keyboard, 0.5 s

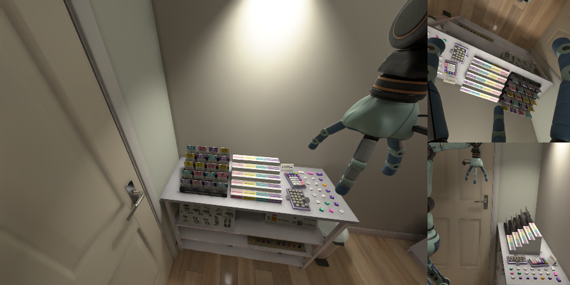R 292 218 237, 0 100 0, -98 0 18, 142, tips 0 -82 147, 71 41 147, -71 41 147. Base. Head 11 34. Camera 1551, 0 56 83, 100 0 0

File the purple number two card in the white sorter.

B 53 47 0.8
